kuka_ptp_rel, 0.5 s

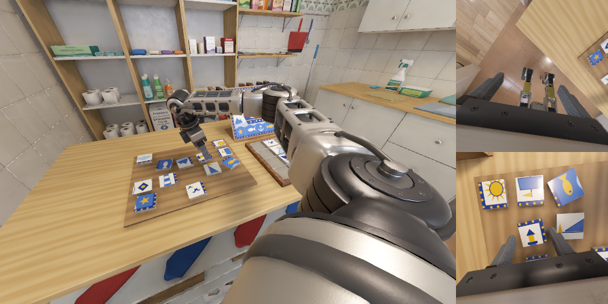R joints 92 56 -96 83 -98 98 139, 478 -393 43, -10 -25 -96, -93 36 0, 66. L joints 128 39 -99 105 -58 98 -115, 376 145 246, 0 0 -100, 0 -100 0, 110. Torso joints 382. Base. Head -52 36. Camera 94 -69 392, 50 -64 -58, -78 -62 0

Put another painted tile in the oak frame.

R: PTP_REL {A1 -2.06, A2 -0.23, A3 -0.52, A4 -0.51, A5 -0.94, A6 -2.38, A7 -0.30}
R: GRIP(44.9)
